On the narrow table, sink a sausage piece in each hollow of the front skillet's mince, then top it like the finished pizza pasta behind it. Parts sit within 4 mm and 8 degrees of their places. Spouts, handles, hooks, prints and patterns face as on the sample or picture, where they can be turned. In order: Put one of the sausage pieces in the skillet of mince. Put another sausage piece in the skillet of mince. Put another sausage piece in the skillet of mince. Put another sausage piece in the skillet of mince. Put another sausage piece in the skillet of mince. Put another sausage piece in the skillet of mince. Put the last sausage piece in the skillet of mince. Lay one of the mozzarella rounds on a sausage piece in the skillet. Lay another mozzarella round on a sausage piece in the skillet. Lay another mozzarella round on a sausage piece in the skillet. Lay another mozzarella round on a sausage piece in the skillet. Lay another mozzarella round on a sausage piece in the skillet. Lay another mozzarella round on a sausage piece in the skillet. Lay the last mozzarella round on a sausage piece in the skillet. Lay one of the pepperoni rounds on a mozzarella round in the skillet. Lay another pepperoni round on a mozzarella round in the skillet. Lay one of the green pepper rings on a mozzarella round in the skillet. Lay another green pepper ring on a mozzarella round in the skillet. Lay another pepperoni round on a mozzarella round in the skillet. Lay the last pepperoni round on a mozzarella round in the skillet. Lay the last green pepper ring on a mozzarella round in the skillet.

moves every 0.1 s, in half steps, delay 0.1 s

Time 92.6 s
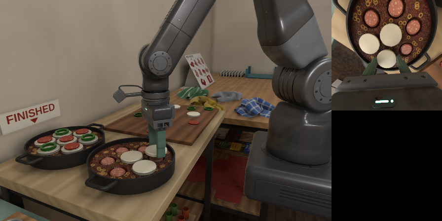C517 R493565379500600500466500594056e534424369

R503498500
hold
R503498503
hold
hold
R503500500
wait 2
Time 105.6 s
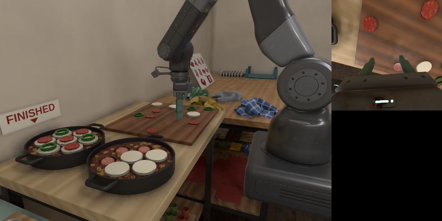C517 R514562450500600499504501600072e541425409

R545500590502510499500
R545500590502510499500
R544502588500512500500
R541510578500512500500
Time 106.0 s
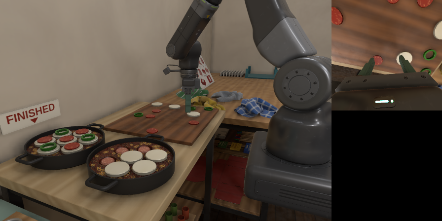C517 R524562471500600499512501599072e545428421

R535518564502510499500
R522524542
R511524520
R505514506
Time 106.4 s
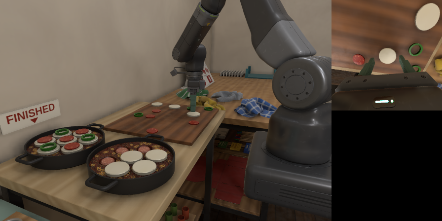C517 R529567481500600499517501599072e545433430

hold
hold
hold
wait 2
R499500493
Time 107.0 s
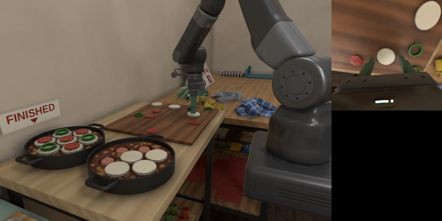C517 R529568481500600500517500599072e545433430

hold
hold
hold
R502508499500502500497
R502520499
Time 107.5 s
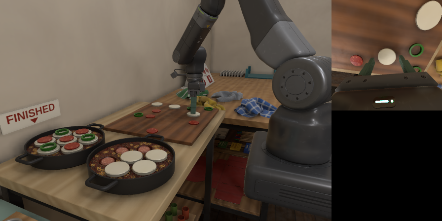C517 R529568481500600500517500599072e545434431

R502522499
R502514499
R500506497501500502497
R502502496
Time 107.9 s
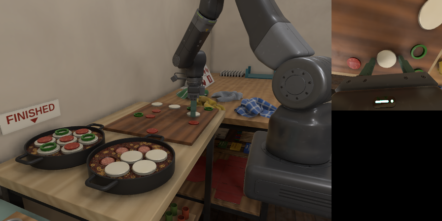C517 R529572481500600500518500598066e543436433

R502500496500500500497
hold
R502498499500500500497
hold
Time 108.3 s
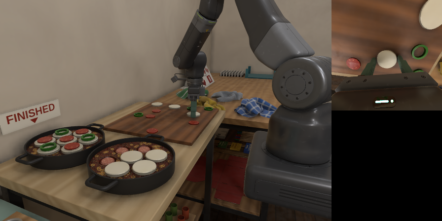C517 R529573481500600500518500598060e543436433

R500498497500500500497
hold
hold
hold
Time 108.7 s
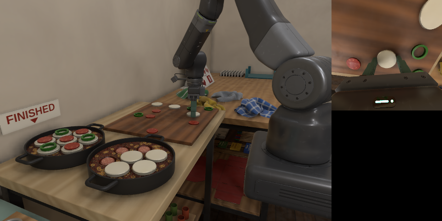C517 R529573481500600500518500598057e543436433

hold
R502482499
R499464496
R489452478
R476450458
R459462435
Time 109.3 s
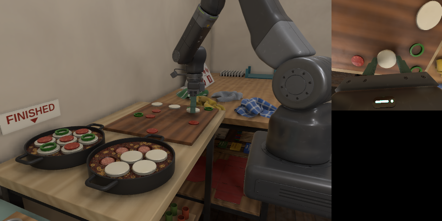C517 R528565478500600500518500598057e546430425

R447478417
R443490409
R443496409
R443498409
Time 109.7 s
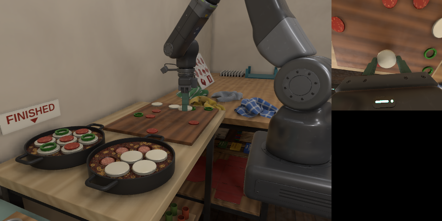C517 R516561460500600500518500598057e542426412

R442500408
R442500408
R443498409
R443498409
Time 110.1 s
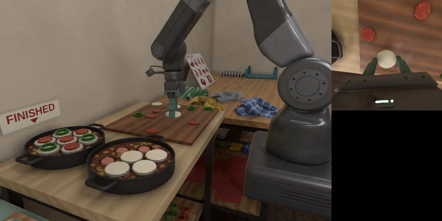C517 R503561440500600500518500598057e537425401

R442500411
R442500411
R443500409
R443498409
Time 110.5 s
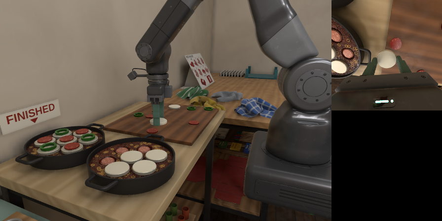C517 R490561420500600500518500598057e532425390

R442498411
R442498411
R442500411
R443500412
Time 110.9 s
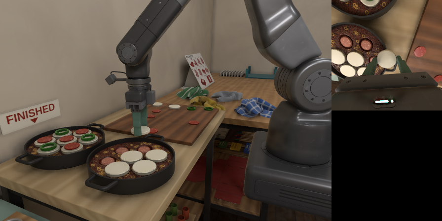C517 R477561400500600500518500598057e526427379

R444500414
R449504420
R457508432
R470512455
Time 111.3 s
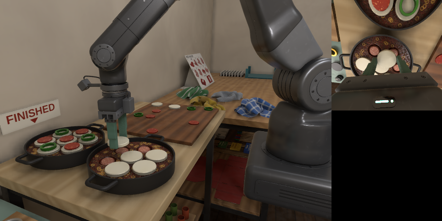C517 R465562382500600500518500598057e521431370

R483514473
R494510487
hold
hold
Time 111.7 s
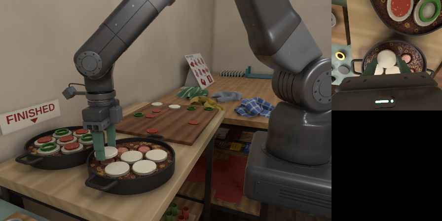C517 R461564376500600500518500598057e518433368

hold
hold
hold
R504498505
hold
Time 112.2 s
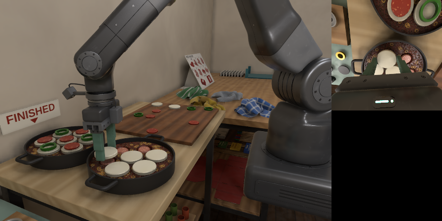C517 R461564376500600500518500598057e518433368

hold
hold
R503508500
R503518500
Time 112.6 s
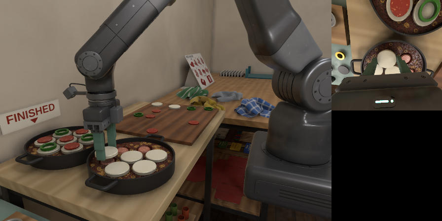C517 R461565376500600500518500598057e518434368

R501520502
R501514502500500500504
hold
hold
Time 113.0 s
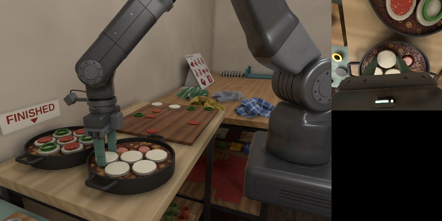C517 R461568377500600500518500598057e516435368

hold
hold
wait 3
R503484500
R505470506500500500510
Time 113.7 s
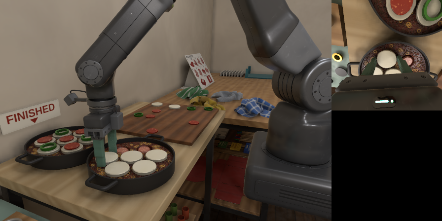C517 R461568377500600500518500598061e516435368

R514468530
R523474559500504500500
R531484581500506500500
R537494592500506500500
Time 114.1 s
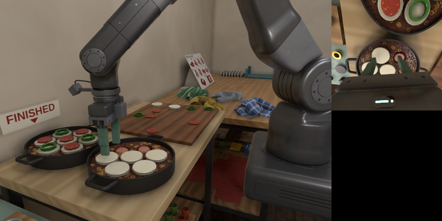C517 R464562385500600500520500598065e521431374

R536498597
R536498597500504500500
R538498596500506500500
R538498596503506500500
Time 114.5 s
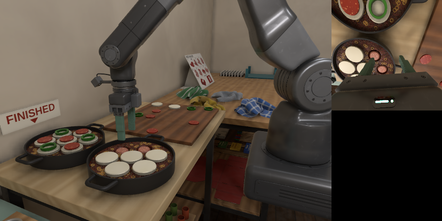C517 R472562407500600499523501597071e524429386

R538498596503506500500
R535500596502506499500
R535500596500506500500
R536500594500504500500
